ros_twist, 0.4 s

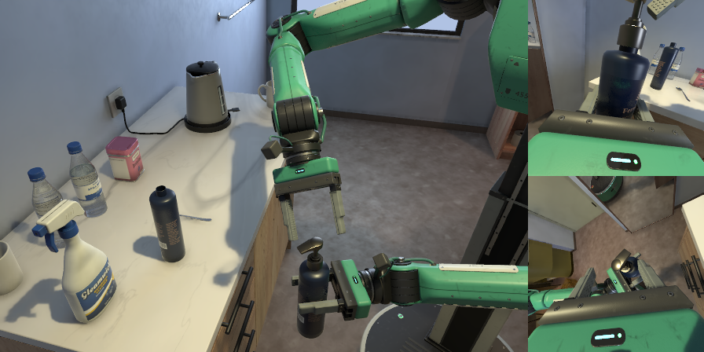R 526 -243 372, 38 57 -73, 41 -81 -43, 80. L 554 -244 221, 78 -63 1, -63 -78 -1, 55. Camera 951 36 850, -59 -56 -58, -69 73 0

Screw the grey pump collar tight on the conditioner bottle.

right_twist: {linear: {x: 0.008, y: 0.010, z: 0.004}, angular: {x: -0.93, y: -0.56, z: 1.34}}
right_gripper: {position: 0.080}
left_twist: {linear: {x: 0.000, y: 0.000, z: 0.000}, angular: {x: 0.00, y: 0.00, z: 0.00}}
left_gripper: {position: 0.050}
